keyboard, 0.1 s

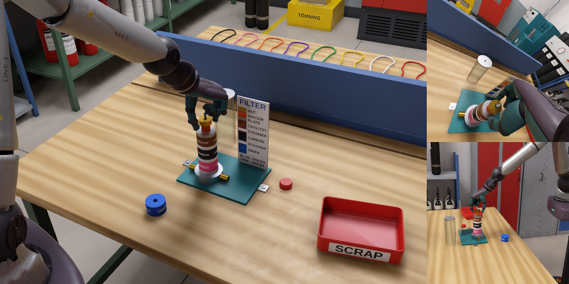R -45 583 892, -2 100 0, 78 2 62, 24, tips 16 19 124, 15 74 125, 6 43 74, -10 40 66, -21 39 59. Base. Camera 762, -3 59 81, 100 5 0

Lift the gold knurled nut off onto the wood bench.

> a1 e11
